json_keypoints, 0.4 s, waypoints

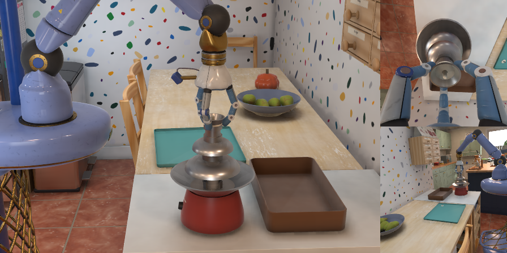R 512 -175 282, -1 1 -100, 43 90 1, 42, tips 0 -27 146, 26 16 147, -25 15 146. Base. Camera 420 -1446 717, 3 94 -33, 100 -3 -1
{"arm": {"points": [512.7, -177.1, 402.2, 498.7, -203.5, 281.9, 525.1, -147.5, 282.5], "thumb": [0.0, -26.5, 146.3], "index": [26.4, 15.8, 146.6], "middle": [-25.4, 15.1, 146.2]}, "base": [0.0, 0.0, 0.000]}

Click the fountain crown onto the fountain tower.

{"arm": {"points": [512.2, -177.4, 410.9, 495.7, -208.8, 290.5, 527.0, -142.2, 291.3], "thumb": [0.0, -34.9, 146.4], "index": [32.4, 18.9, 146.6], "middle": [-31.1, 18.2, 146.4]}, "base": [0.1, 0.1, 0.000]}
